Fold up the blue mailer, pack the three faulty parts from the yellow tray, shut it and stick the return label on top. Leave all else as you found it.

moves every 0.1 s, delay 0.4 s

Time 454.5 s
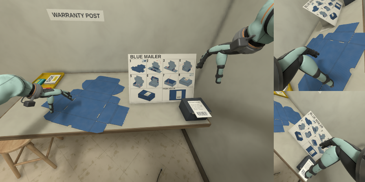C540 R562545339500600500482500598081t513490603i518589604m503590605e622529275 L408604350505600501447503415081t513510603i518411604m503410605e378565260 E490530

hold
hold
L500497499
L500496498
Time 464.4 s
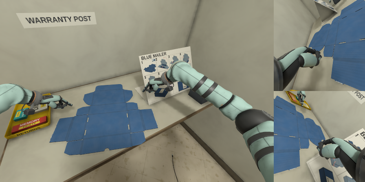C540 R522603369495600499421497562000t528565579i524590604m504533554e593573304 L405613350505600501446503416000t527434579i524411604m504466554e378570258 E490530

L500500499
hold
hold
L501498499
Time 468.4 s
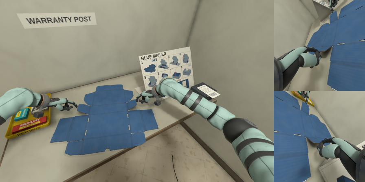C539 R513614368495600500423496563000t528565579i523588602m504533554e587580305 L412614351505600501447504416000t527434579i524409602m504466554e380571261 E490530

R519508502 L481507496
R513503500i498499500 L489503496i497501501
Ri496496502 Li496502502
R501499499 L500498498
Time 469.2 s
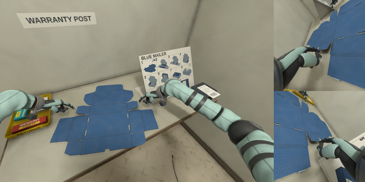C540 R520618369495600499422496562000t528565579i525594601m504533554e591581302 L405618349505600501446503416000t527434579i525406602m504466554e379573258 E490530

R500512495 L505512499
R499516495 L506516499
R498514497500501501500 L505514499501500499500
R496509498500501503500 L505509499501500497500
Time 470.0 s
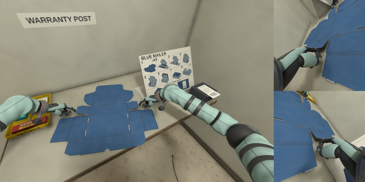C540 R519625367493600499423495563000t528565579i524592602m504533554e591585300 L407625349507600501446505416000t527434579i524408602m504466554e381577258 E490530

R492487498 L509487500
R490486497 L510485501
R488486497i501501500 L512485501
R487486497 L514487501i501499499
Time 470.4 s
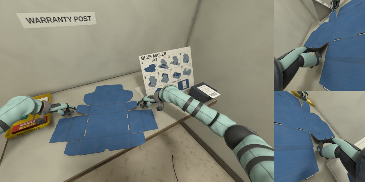C540 R515622366489599498423492563000t528565579i524591602m504533554e589585301 L412623350511599502446508416000t527434579i524408602m504466554e381577258 E490530

R485488496500500499500 L516488501500501501500
R482490496501500498500 L519490502500501502500
R480493496501500497500i500501499 L521493502500500504500
R480496496501500497500 L522495502499500504500
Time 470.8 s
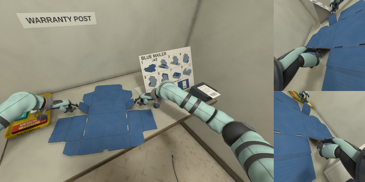C540 R510618366489599498423493563000t528565579i524592602m504533554e587583303 L416618351511599502446508416000t527434579i524408602m504466554e381575260 E490530

R479499495500500497500 L522498502499500503500
R480503495 L522504502
R481510495i501501500 L520509502
R484513496 L517513502
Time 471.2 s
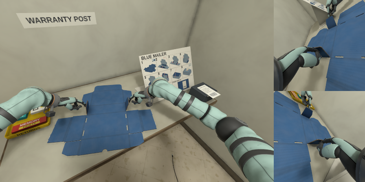C540 R500615364494600499423496563000t528565579i524592602m504533554e581581306 L426615352506600501446504416000t527434579i524409602m504466554e383573264 E490530

R490514498 L511514501
R495512498 L506511500
R498508498 L503508499
R500504499 L502504499i500500501
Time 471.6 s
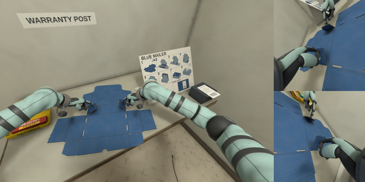C540 R493619363495600499423497563000t528565579i524593602m504533554e574583308 L433619353505600501446503416000t527434579i524408602m504466554e387575268 E490530

hold
R503493499i500498501 L498492498
R508482500 L493482498i500499500
R514477501 L487477497
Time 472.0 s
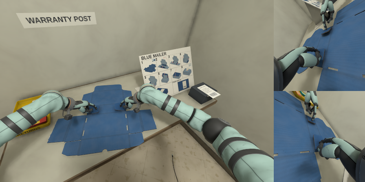C540 R491624363495600499422496563000t528565579i525594601m504533554e573585307 L435624354505600501446503416000t527434579i525407602m504466554e389578268 E490530

R520479502 L481479496
R525480494 L479480486e485486488
R529478479i499500500 L480478471i500500499e477483476
R531480467 L481480459
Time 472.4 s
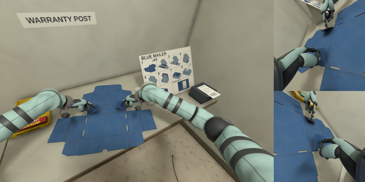C540 R496617363495600499423496563000t528565579i525592602m504533554e576583307 L430617353505600501446503416000t527434579i525406602m504466554e386574267 E490530

R533486461 L482486453
R533494458e538498477 L483494450i500501500
R532500457e537499474 L483500449
R530505457e536498472 L485505449
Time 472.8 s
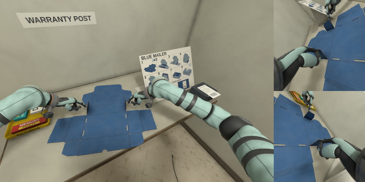C540 R507610356495600500423496563000t528565579i524592602m504533554e590579303 L422610342505600501446504416000t527434579i525407602m504466554e377567256 E490530

R527510456e533498470 L489509450
R524513454e529498468 L493513450
R521517453 L495517449
R515514463 L498514460
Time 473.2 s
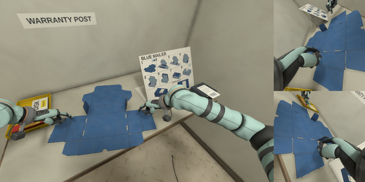C540 R521609338495600500423496563000t528565579i524592602m504533554e607578292 L415609321505600502446504416000t527434579i525407601m504466554e367559235 E490530

R507506483 L500506481
hold
hold
R500499499
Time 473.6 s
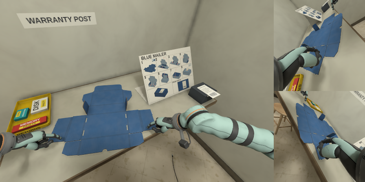C539 R530616319495600500423496563000t528565579i524592602m504533554e619577279 L412616300505600501446504416000t527434579i525408602m504466554e365548221 E490530

hold
hold
L500498498
R500499500 L500499498
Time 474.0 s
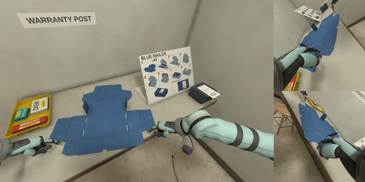C540 R530616318495600499423497563000t528565579i524592602m504533554e619577278 L412616300505600501446503416000t527434579i525408602m504466554e366548219 E490530

hold
hold
hold
R494513498 L497513499
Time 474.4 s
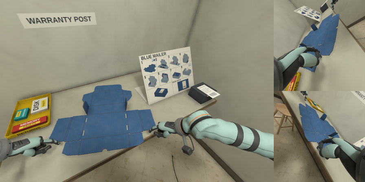C540 R530616319495600499423496563000t528565579i524592602m504533554e619577278 L412616300505600501446503416000t527434579i525408602m504466554e365547220 E490530

R488526497 L495526499
R489521498 L498521499
R494510498 L502510500
R494503498 L507502500
